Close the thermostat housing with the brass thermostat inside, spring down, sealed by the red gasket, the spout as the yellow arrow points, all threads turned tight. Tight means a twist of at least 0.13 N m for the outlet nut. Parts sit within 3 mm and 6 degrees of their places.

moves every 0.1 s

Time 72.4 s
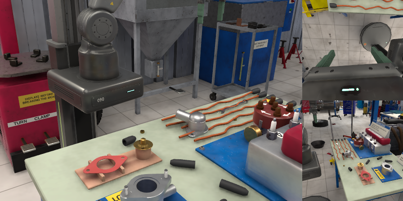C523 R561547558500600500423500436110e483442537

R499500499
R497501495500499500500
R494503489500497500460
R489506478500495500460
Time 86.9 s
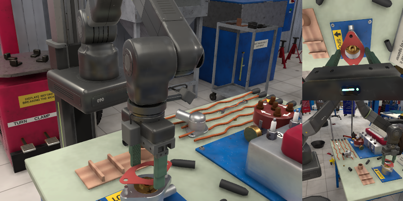C523 R497593374500600500555500416072e486476446

R500506501
R500508501
R499508501
R499508502
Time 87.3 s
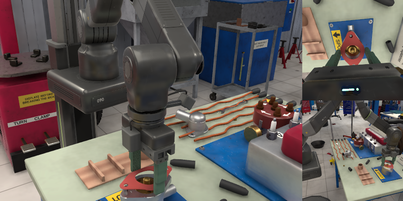C523 R497597374500600500555500416072e486478444

R500507502
R500504501
hold
R500499501
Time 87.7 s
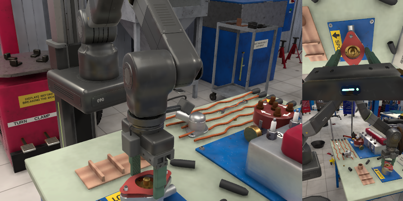C523 R497599374500600500555500416072e487479444

hold
R500499501500500500511
hold
hold
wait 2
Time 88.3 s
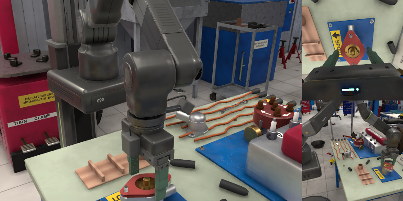C523 R497599374500600500555500416083e487479443

hold
hold
R500492501
R501484503
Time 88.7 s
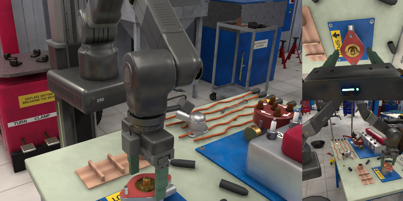C523 R497598374500600500555500416083e487479444

R504478510499504500500
R508476521500508500488
R514481534500511500500
R518490544500513500500
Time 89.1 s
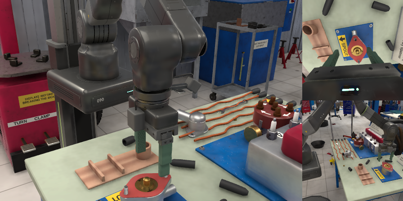C523 R501589383500600500545500411083e487470452

R521496548500514500500
R521499549500514500500
R520501549500514500500
R520502549501514500500
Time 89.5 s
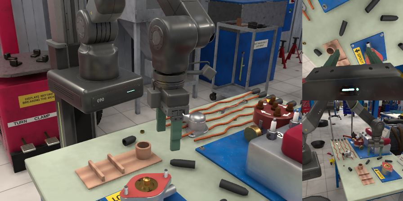C523 R510588404500600499525499403071e492462465

R520502548501514500500
R520502548500515500500
R520502549500515500500
R520502549501514500500
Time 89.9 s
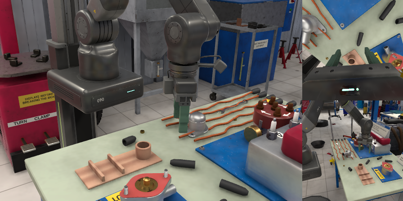C523 R520590425500600499503499400071e497457476

R520502548500514499500
R520503548500514499500
R520504548501514500500
R520506547501514500500
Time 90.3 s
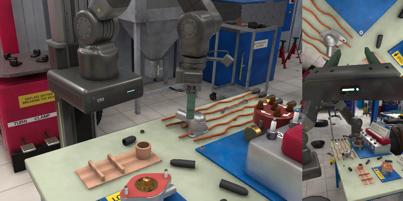C523 R530591446500600500482500402071e502455487

R518509545500515500500
R516512540500514500500
R511513526501512499500
R505512513501509499500
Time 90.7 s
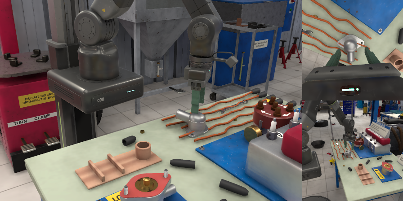C523 R537596462500600500462499408071e509456495

R501506505500505500500
hold
R499499500
hold
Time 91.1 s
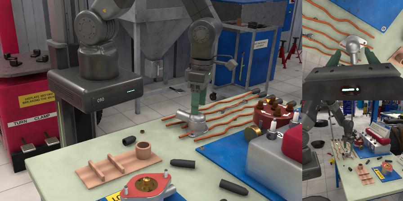C523 R537598463499600500458499409071e511457495

R499500500
hold
R499500500
R498500500
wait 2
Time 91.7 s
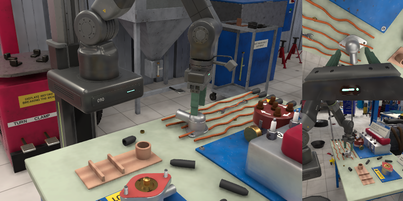C523 R537598463500600500458500409071e511457495

hold
R499506500
R499514500
R499522500
R500525500500500499500
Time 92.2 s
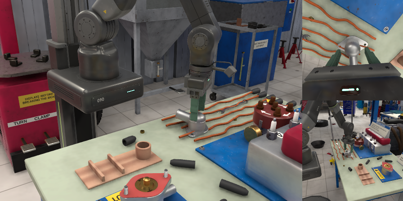C523 R537603463500600500458500409071e515461493

R500521500
R499513500
R498505501
hold
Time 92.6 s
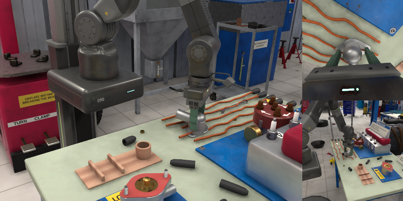C523 R537611463500600500458500409071e520466490

hold
R499500500500500500473
hold
hold
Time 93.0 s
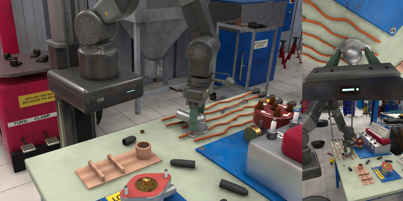C523 R537611463500600500458500409071e520466490

hold
hold
hold
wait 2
R499492501
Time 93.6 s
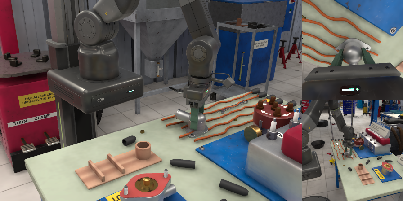C523 R537611463500600500458500409053e520466490

R499484499
R494476488500502500500
R489472476500504500500
R484473464500506500500
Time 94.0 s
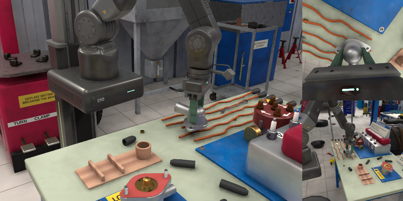C523 R535602458500600500455500411053e512460490

R480478457500507500500
R479482454500508500500
R479483453500508500500
R479484453500508500500
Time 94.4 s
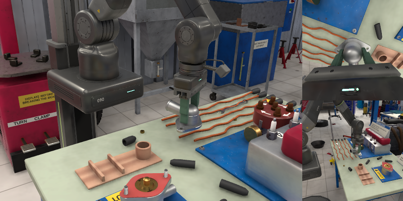C523 R526594438501600501445501416053e501457481

R479485453499508501500
R478486453499508501500
R479486453500508500500
R479486453500508500500
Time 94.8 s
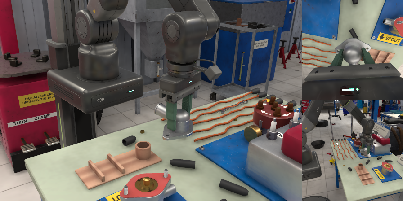C523 R516588417500600501435501424053e494458472

R479485454499508500500
R479486454499508500500
R479487453500508500500
R479489452500508501500
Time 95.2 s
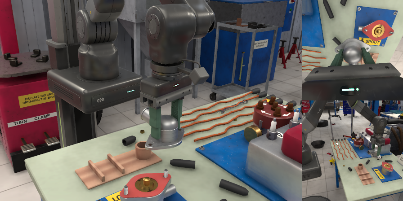C523 R507582396501600500426501432053e488462463

R479494453499508501500
R481504457499508500500
R484512463500507500500
R490516478500506500500
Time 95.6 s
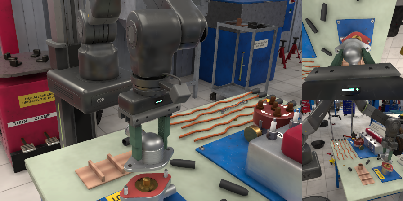C523 R498583377500600501419501441053e485471451

R496515492499505500500
R500507500
R500501502
hold
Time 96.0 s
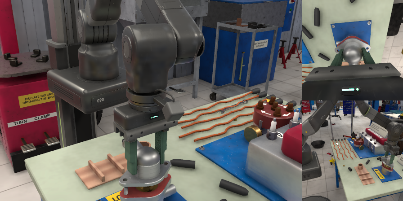C523 R497588374500600500416500445053e485474448

hold
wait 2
R501498502
R502497502
hold
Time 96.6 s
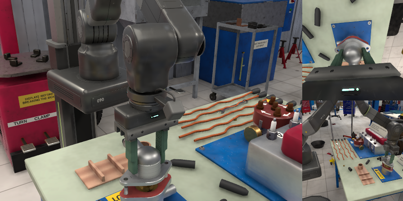C523 R498588375500600500416500445053e485474448

hold
hold
R500503501
R500507501
R500509501
